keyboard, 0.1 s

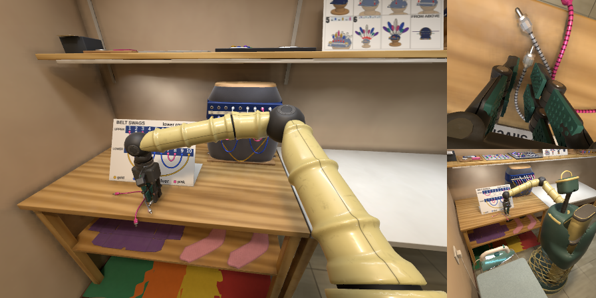R -288 465 470, 0 100 0, -99 0 12, 19. Head -9 28. Camera 1290, 0 47 88, 100 0 0

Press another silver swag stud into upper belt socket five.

> f2
